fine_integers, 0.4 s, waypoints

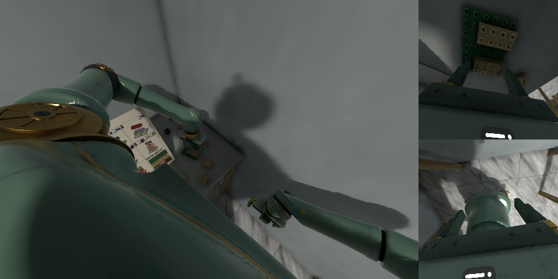R 321 -70 724, 0 0 -100, 0 -100 0, 110. L 339 346 798, -8 -2 -100, 22 -97 0, 75. Base. Head 40 54. Camera 109 47 1404, 44 37 -81, 64 -77 0
32145,-7021,72444,-31403,4,32,11000,33924,34551,79811,31074,3520,-1317,7539,0,0,0,6993,9510

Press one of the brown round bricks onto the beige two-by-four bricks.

32123,-7030,72443,-31401,4,22,11000,39293,49242,82594,30284,10301,-351,5139,-4,1,2,6981,9513
